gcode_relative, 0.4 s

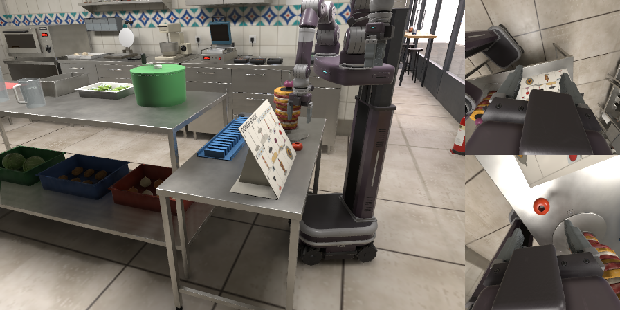R 265 108 862, -2 -3 -100, 79 -61 0, 85. L 126 478 1167, 2 10 -99, 71 70 8, 77. Base. Camera 651 1520 1328, -4 -91 -41, -100 5 -3

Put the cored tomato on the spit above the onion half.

T1 G91 G1 X-1.5 Y-3.4 Z-76.1 A0.8 B-0.1 C-0.1 S85.4
